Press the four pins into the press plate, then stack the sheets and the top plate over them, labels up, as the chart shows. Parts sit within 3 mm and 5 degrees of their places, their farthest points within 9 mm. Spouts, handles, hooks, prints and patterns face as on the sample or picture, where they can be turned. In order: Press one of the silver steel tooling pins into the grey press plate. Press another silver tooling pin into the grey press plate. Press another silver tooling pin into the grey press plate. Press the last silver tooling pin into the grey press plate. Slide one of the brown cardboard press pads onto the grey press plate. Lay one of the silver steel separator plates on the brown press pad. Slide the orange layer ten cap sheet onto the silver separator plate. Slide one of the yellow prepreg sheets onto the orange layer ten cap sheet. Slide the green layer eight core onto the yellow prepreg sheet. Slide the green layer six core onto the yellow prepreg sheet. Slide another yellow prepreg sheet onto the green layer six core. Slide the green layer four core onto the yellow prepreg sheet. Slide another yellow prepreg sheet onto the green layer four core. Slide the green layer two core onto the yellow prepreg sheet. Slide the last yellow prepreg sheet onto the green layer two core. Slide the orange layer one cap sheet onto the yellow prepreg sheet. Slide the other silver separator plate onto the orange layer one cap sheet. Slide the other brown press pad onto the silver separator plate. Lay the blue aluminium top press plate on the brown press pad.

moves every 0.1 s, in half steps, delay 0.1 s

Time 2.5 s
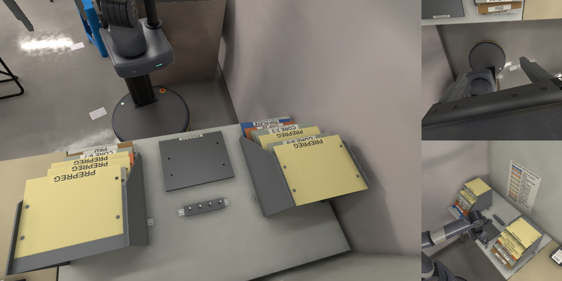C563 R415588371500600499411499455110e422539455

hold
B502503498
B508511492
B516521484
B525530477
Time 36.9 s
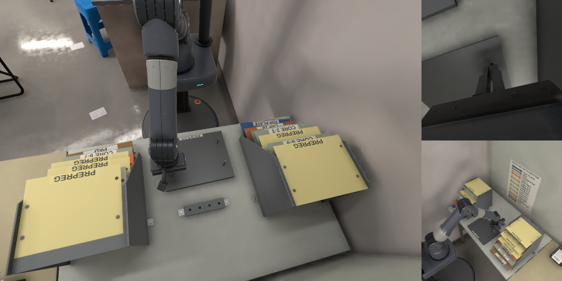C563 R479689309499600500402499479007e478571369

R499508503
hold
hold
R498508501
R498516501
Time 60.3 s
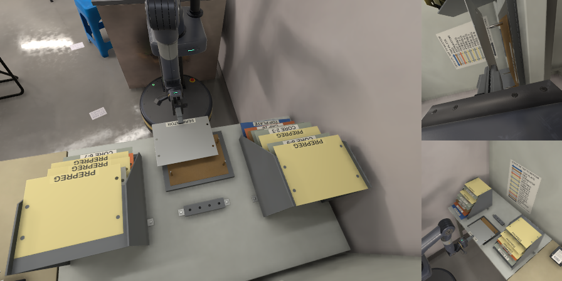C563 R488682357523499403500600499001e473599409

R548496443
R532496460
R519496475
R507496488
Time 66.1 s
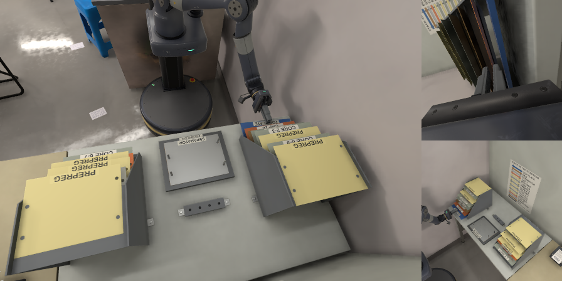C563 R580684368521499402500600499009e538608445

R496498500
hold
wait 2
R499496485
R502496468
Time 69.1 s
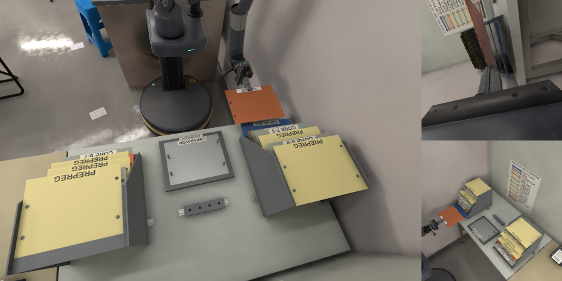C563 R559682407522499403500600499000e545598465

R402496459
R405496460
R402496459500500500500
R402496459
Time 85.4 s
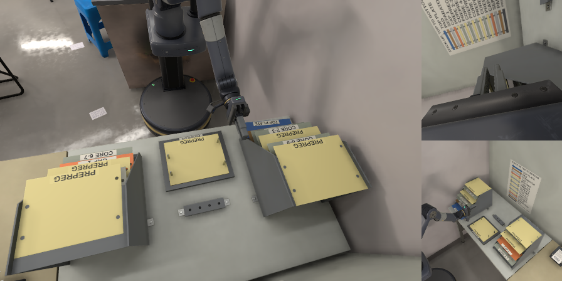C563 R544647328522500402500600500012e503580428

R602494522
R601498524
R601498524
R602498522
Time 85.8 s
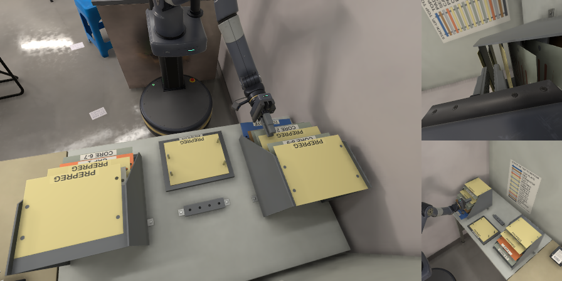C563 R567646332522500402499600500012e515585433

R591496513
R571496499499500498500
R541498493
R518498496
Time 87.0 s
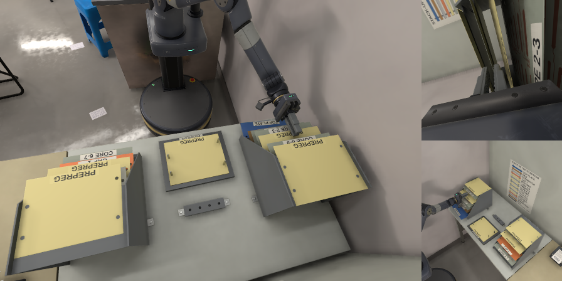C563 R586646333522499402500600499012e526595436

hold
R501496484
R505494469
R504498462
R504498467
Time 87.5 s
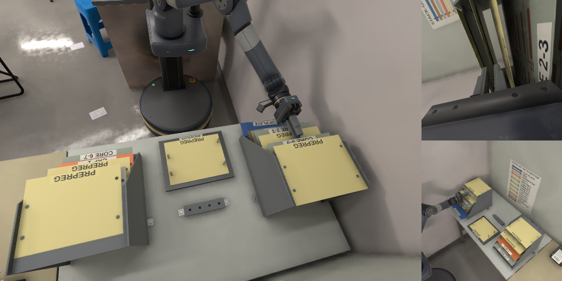C563 R587646329522499402500600499012e525597435

R502498481
hold
R499496503
R498496501500500500488
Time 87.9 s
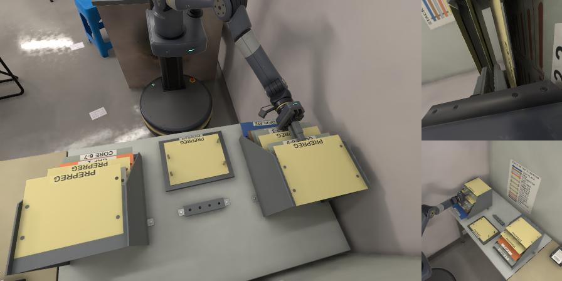C563 R588646324522499402500600499012e525601433

hold
hold
hold
R496496506
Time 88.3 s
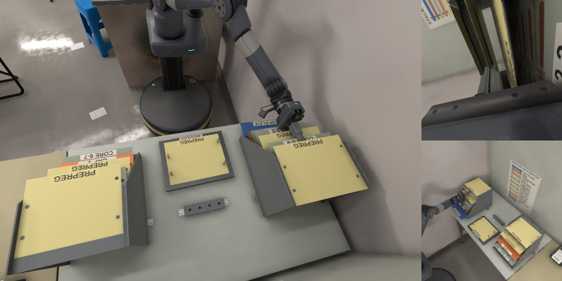C563 R588646324522500402500600500001e525601433

R493492521
R489490541497500499500
R482490569
R477494589
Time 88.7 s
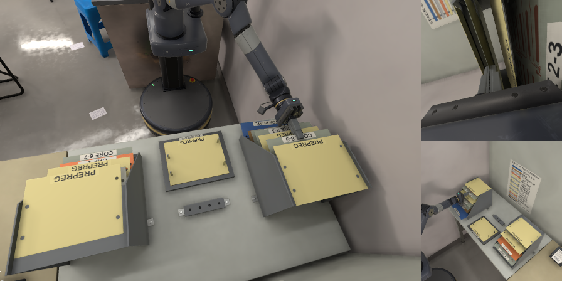C563 R587645329522499402500600499000e525597435

R474494602
R472496603
R473496604
R472496607
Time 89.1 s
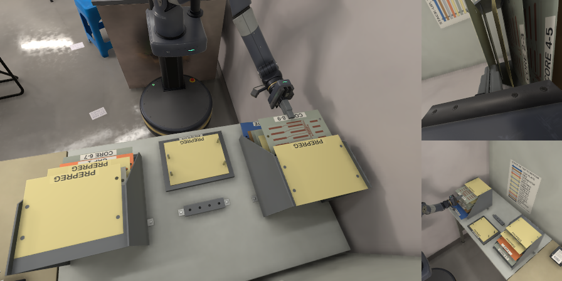C563 R582645350522499402500600499000e525584444

R470496603
R464496595
R442498564
R415498526
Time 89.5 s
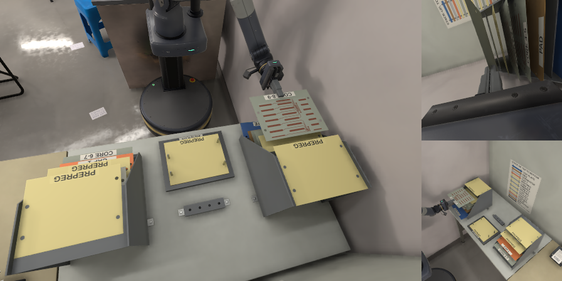C563 R576645372522499403500600499000e525574455

R400498491
R397498470
R399498462498500501500
R398498461
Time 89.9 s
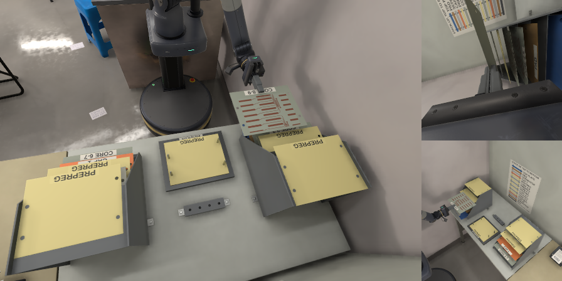C563 R557645373522499403500600499000e517568452

R397498461
R399500462
R400504464
R401514461
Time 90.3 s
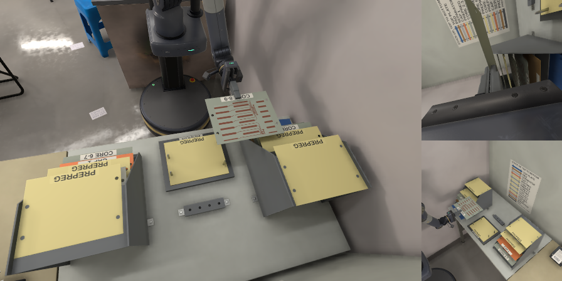C563 R535645364523499403500600498000e504566443

R406530462
R417548463
R428566466
R439578467
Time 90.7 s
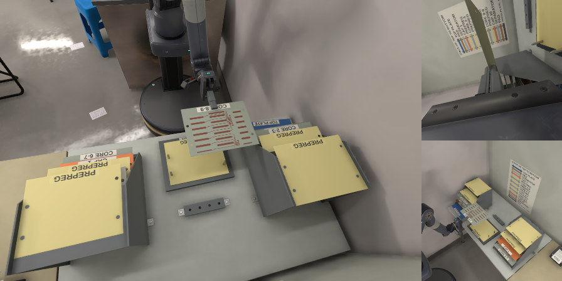C563 R514651356523499403500600498000e493571431

R449584469
R453586472
R459580475
R466564481500500500500
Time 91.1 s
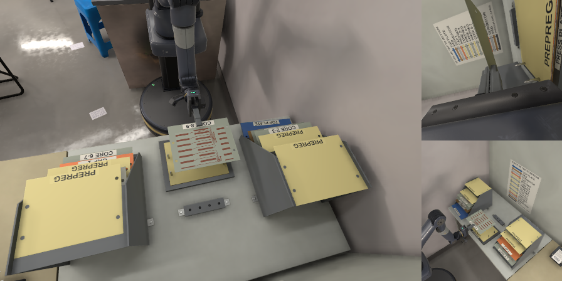C563 R503670349523498403500600498000e487588416

R476546487
R486526494
R492510497
hold
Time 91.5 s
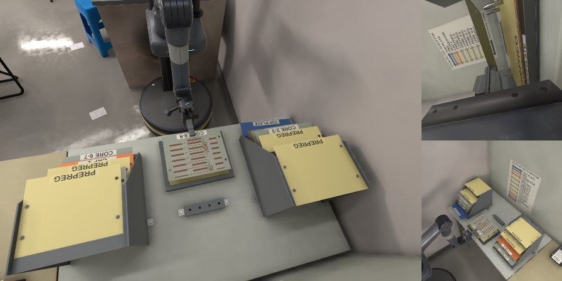C563 R497681345523499403500600499000e483598410

hold
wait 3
R501498502
hold
R501498502
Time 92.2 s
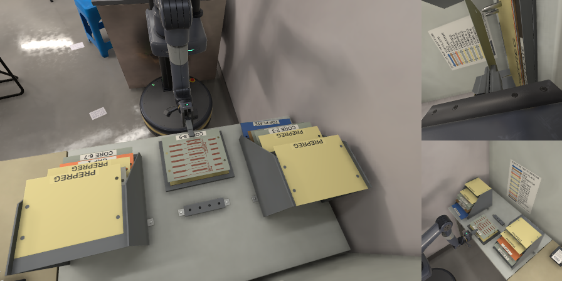C563 R497682345523499403500600499000e483599410

hold
hold
R502500504
R502504504500500500500
R500514504
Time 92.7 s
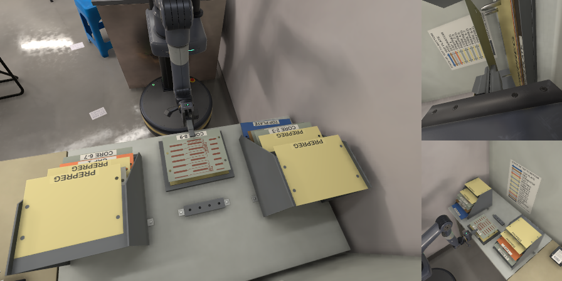C563 R498682345523499403500600499000e483599410

R499524503500500500500
R498524501504500500500
R498520501507500501500
R499520503508500503500
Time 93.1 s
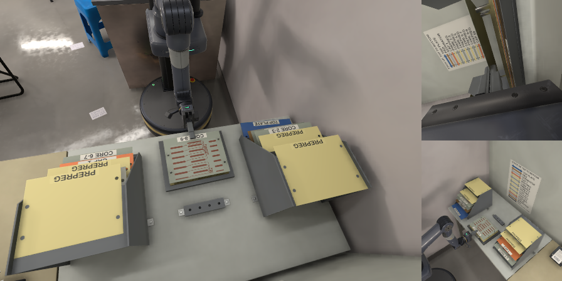C563 R498687345523502403499600501000e484602409

R499520503508500503500
R498510501505500502500
hold
hold
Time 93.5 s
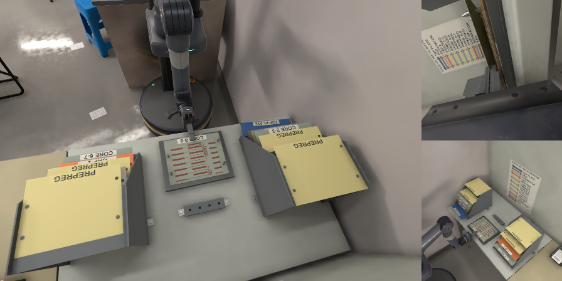C563 R498690345523507403497600506000e483603409

hold
R499498503500500500510
R499498503500500500507
hold
hold
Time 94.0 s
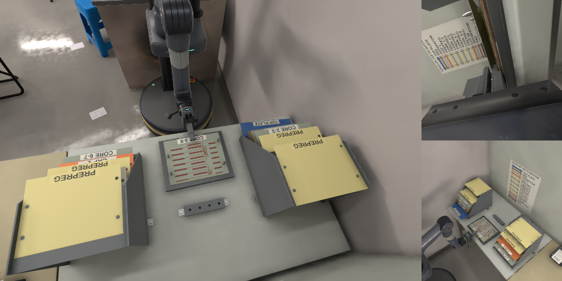C563 R498690345523507403497600506009e483602409

hold
hold
R496498511
R492498529
R483492542499500498508
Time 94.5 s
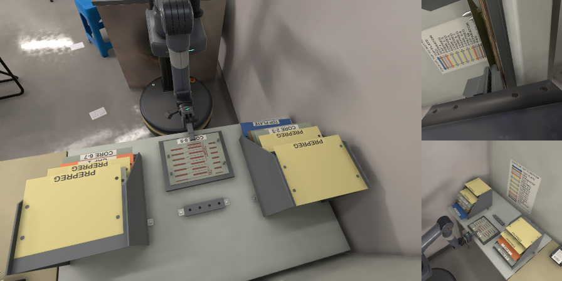C563 R498690346523507403497600507004e483602409

R472482543
R455468517
R438452477498500501500
R428444448497500499500
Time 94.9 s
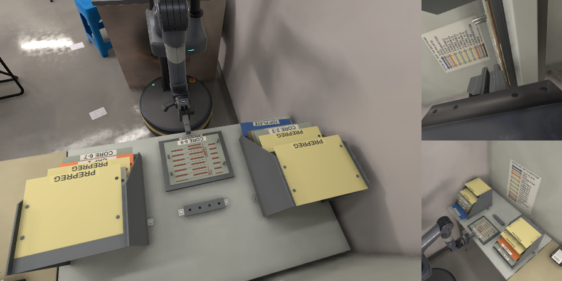C563 R491687353523507403498600506012e479599409

R425440441497500499500
R425440441497500499500
R425440441
R427442442497500499500
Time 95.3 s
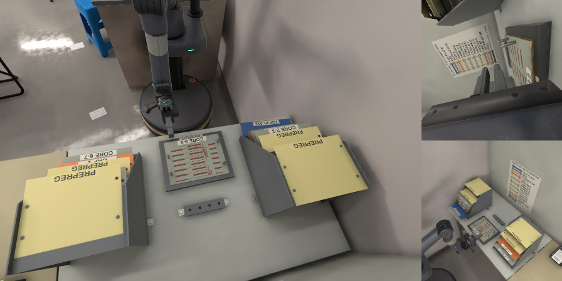C563 R475674341523505403498600505012e463589413

R427440442
R425440441497502499500
R428442444497502499500
R426440440
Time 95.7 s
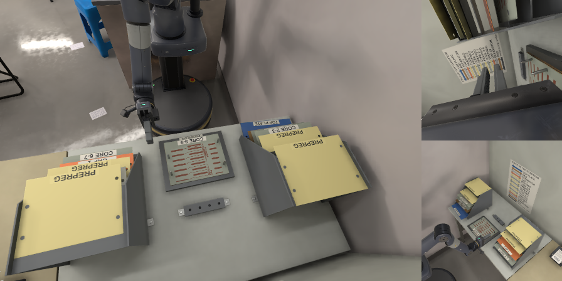C563 R459662328523503403499600503012e452582417

R425438441497500499500
R425440443
R425442443497500499500
R423446442
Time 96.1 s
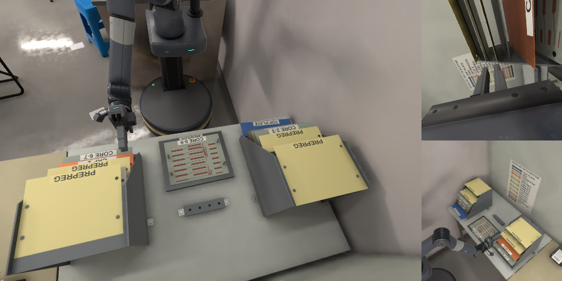C563 R443649315523502403499600501012e444580420

R420456441497502499500
R424470448
R435484458
R456492473
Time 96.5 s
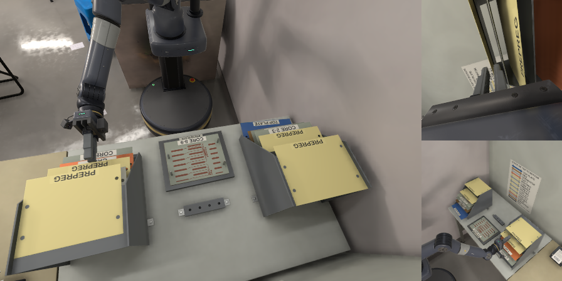C563 R426640302522500403500600500012e436585419

R481496489
hold
hold
hold
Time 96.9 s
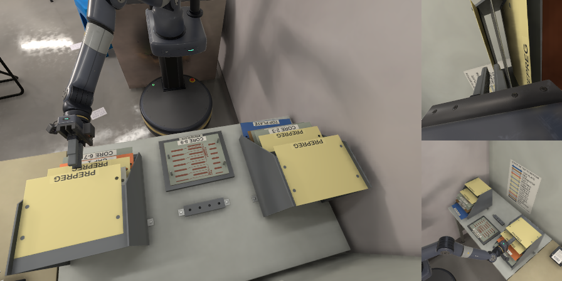C563 R420639298522500402500600500012e433590418

hold
hold
R502498504
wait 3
R505498487
R510498471
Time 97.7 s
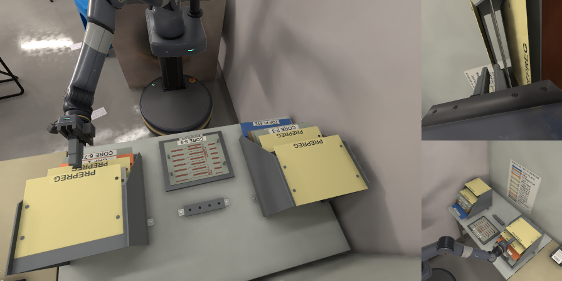C563 R420639298522500402500600500012e433589418

R511498463
R508498467
R505496482
R501498497
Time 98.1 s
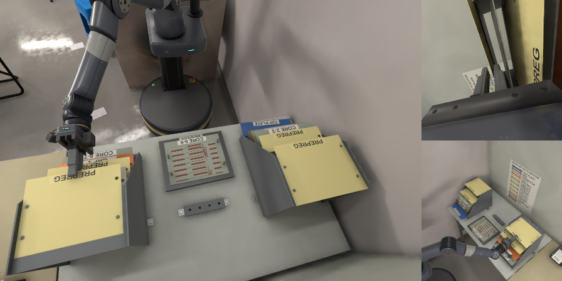C563 R422639290522500402500600500012e435595415

hold
R499498503500500500488
R501498502
hold
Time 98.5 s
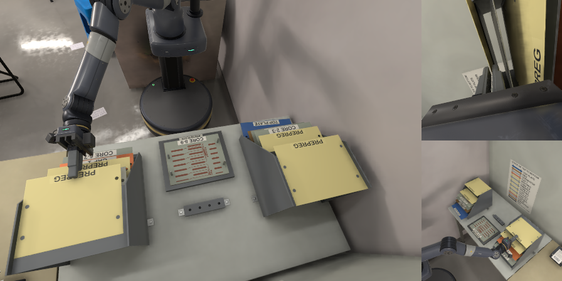C563 R422639290522500402500600500002e435595415

hold
R498494514
R495490531497500499500
R489490554
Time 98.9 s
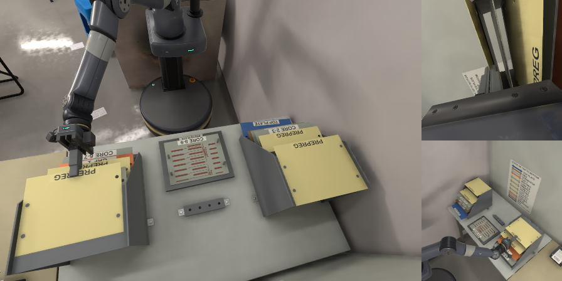C563 R421638292522500402500600500000e435594415

R482494578
R479494595
R481496603
R479496604
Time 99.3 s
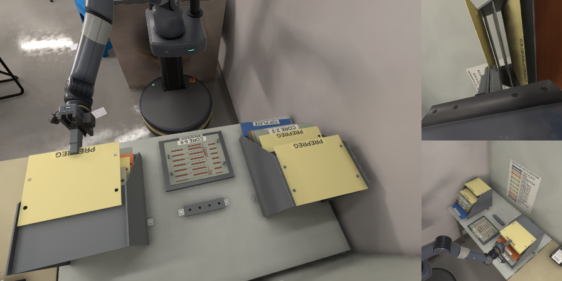C563 R418638309522499402500600499000e432584422

R479496604
R496498597
R526498585
R561498561498498501500
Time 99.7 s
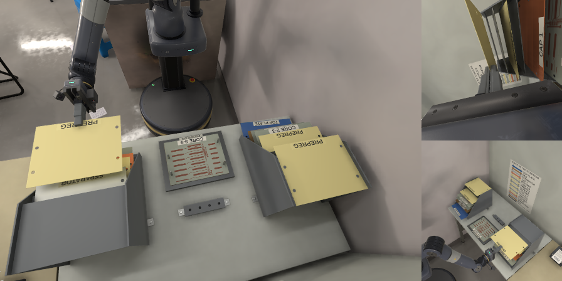C563 R416637331522499402500600499000e429573432

R589498532
R605500514
R606498508
R605498511
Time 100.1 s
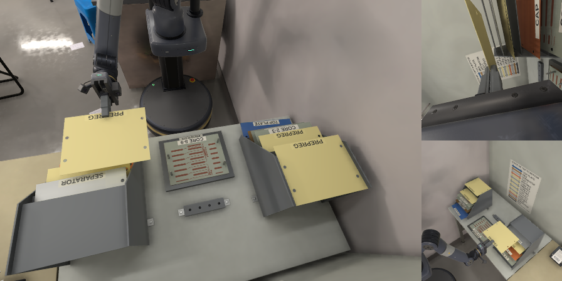C563 R435637337522499402500600499000e438566434

R604498512500498500500
R604500512
R605502511
R602514513
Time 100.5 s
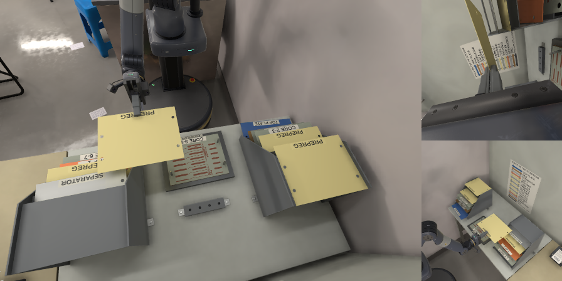C563 R458638339523499403500600499000e451563433

R598528514
R587548513
R575564512
R562576512
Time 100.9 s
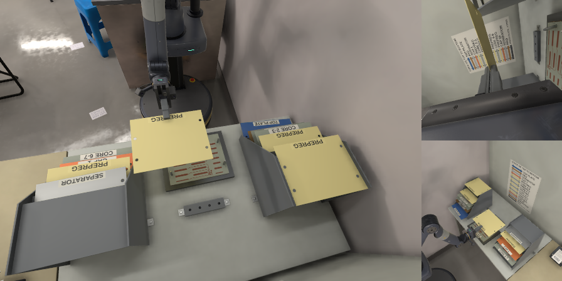C563 R479646341523499403500600499000e464566429

R552586515
R543592515
R542592513
R539584512
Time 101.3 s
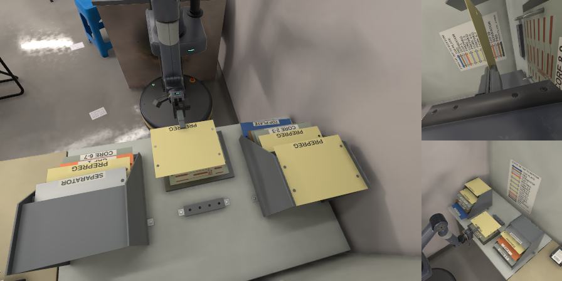C563 R490665344523499403500600499000e474581418

R533572513
R523554511
R515536508
R508518503
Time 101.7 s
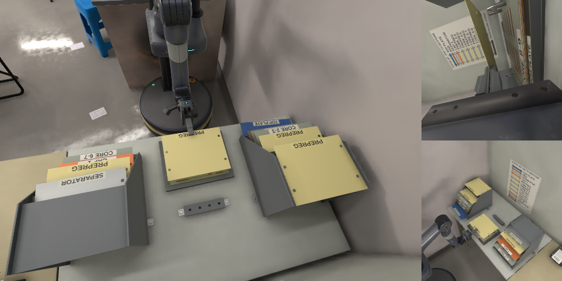C563 R497680346523499403500600499000e482596411

R503504501
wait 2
R499498503
hold
R496498502
hold
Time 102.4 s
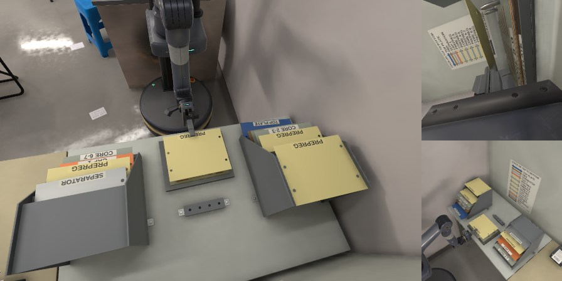C563 R498682346523499403500600499000e483599410

hold
hold
R498502501
R498508501
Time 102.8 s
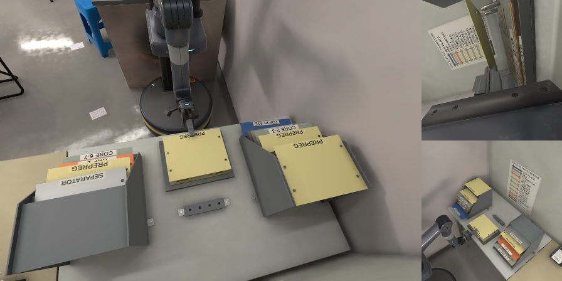C563 R497682346523499403500600499000e483599410

R498516501
R499520503501500502500
R499520503504500503500
R499520503507500501500
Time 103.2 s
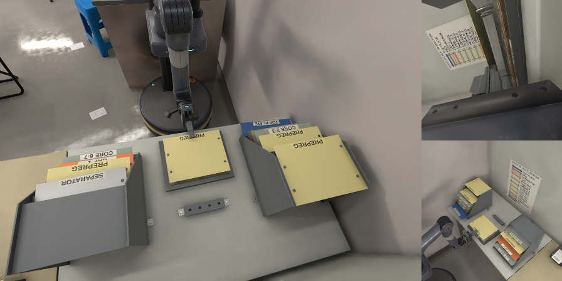C563 R497686346523500403499600500000e483602409

R498518501509500500500
R498518501510500502500
hold
hold
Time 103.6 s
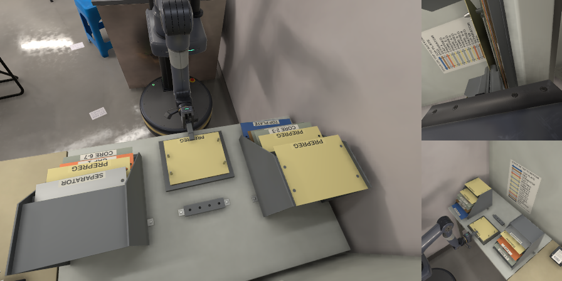C563 R497690345523507403498600506000e483603409

R499498503
hold
R499498503500500500510
R499498503500500500507
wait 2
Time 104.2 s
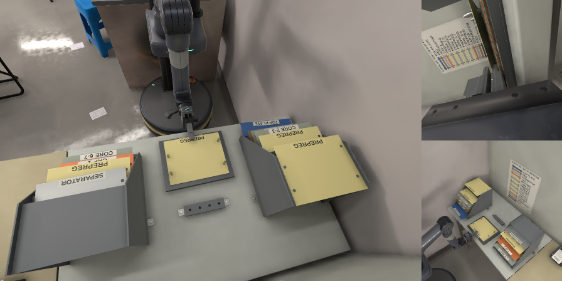C563 R497690345523507403498600506010e483602409

hold
hold
R497500504
R494498519
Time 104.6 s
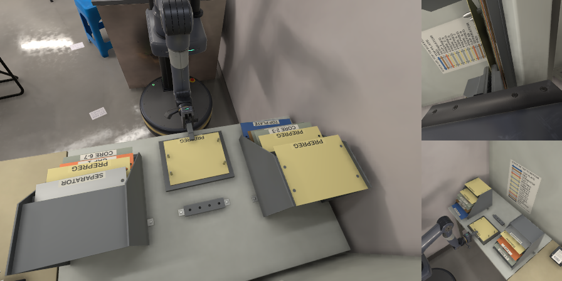C563 R497690346523507403498600506004e483603409

R489496537500500500508
R483494546
R470490544
R440486518497500499500
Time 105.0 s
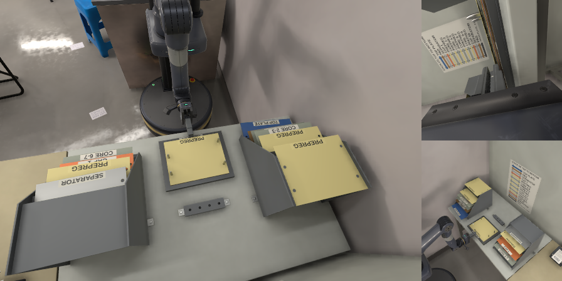C563 R495690352523507403498600507012e482602409

R413482491
R403480474497500499500
R403480470497500499500
R404482471497500499500
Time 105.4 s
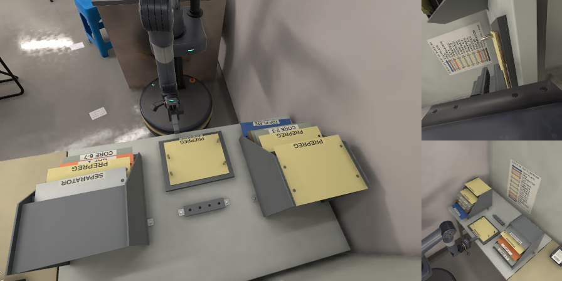C563 R479687352523505403498600505012e466599408

R403480470497502499500
R403480470497502499500
R404480471497500499500
R402480472496500500500
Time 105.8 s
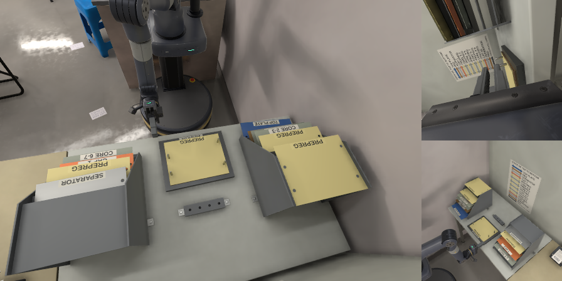C563 R458683345522503403499600503012e447597410

R404482471
R405482470497502499500
R407482470
R407486465497500499500
